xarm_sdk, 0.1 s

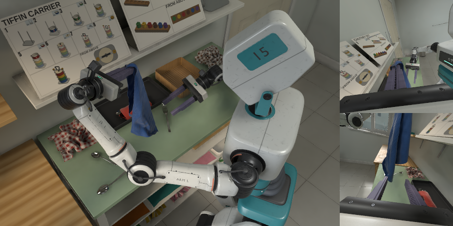R 440 -57 984, 52 77 -37, 84 -54 6, 62. L 516 111 1292, -9 -95 -31, -99 13 -10, 2. Base. Camera 51 764 1942, 29 -61 -74, -90 -43 0
right.set_servo_cartesian([440.3, -56.8, 984.3, 170.7, -68.1, 65.9])
right.set_gripper_position(409)
left.set_servo_cartesian([516.0, 110.5, 1291.7, -161.0, -71.2, -115.4])
left.set_gripper_position(12)
base.move(0.0, 0.0, 0.0)

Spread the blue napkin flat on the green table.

right.set_servo_cartesian([440.2, -56.9, 984.3, 170.7, -68.1, 65.9])
left.set_servo_cartesian([514.8, 110.1, 1288.9, -162.0, -67.6, -114.4])
left.set_gripper_position(19)
